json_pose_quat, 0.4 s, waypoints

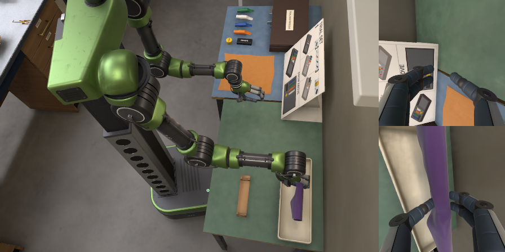R 585 -369 924, 47 -13 -87, 83 -28 48, 22, tips 0 -19 144, 12 20 146, -12 20 146. L 507 82 917, 68 -23 -69, -66 22 -72, 30, tips 0 24 145, 12 -23 146, -12 -23 147. Base. Camera 306 -734 2207, -10 49 -87, 98 -10 -17
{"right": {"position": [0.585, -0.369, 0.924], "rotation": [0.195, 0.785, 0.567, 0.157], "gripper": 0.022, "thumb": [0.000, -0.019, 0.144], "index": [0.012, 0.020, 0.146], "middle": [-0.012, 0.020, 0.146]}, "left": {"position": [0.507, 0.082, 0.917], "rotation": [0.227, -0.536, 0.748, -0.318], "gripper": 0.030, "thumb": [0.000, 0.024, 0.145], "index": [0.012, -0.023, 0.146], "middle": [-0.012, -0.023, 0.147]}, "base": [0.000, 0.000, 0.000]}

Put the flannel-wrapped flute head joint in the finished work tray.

{"right": {"position": [0.589, -0.411, 0.909], "rotation": [0.180, 0.785, 0.578, 0.133], "gripper": 0.008, "thumb": [0.000, -0.007, 0.141], "index": [0.012, 0.011, 0.144], "middle": [-0.012, 0.010, 0.144]}, "left": {"position": [0.507, 0.082, 0.916]}}
